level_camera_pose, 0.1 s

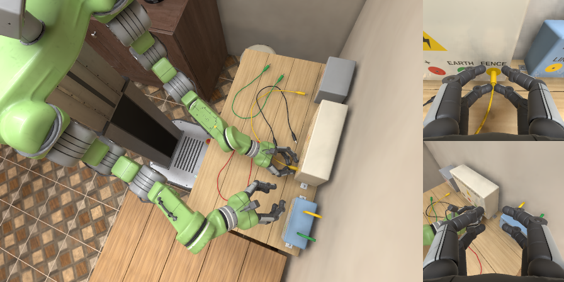R 30 736 43, 74 58 34, 42 0 -91, 31, tips 18 -24 147, 18 24 146, -18 24 146, -18 -24 146. L 106 930 166, 81 50 -30, -36 1 -93, 27, tips 18 21 146, 18 -21 147, -18 -9 142, -18 9 142. Base. Camera 1847, -19 94 28, 98 20 0
R508684261574558534542500409031t500500500i500500500m500500500r500500500 L527733292581550470464501407027t500500500i500500500m500500500r500500500 B500500500

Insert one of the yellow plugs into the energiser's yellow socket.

R507684261574558534542500409032t500499500 L524729295578550462456501410031t500503500i500497500m500496500r500504500
